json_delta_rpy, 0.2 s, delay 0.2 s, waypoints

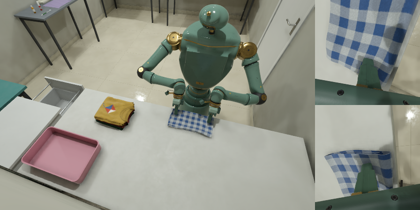R 466 -114 18, 42 5 -90, -91 0 -42, 0. L 468 118 18, 42 -3 -91, -91 1 -42, 0. Base. Camera 1147 4 964, -59 -22 -78, -31 95 -3

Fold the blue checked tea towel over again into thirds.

{"right": {"position": {"x": -27.6, "y": -0.1, "z": -1.3}, "rotation": {"roll": -0.2, "pitch": 0.1, "yaw": -0.1}}, "left": {"position": {"x": -28.8, "y": 0.1, "z": -2.4}, "rotation": {"roll": 0.1, "pitch": 0.5, "yaw": 0.0}}, "base": {"forward": -0.5, "left": 0.0, "turn_left": 0.0}}
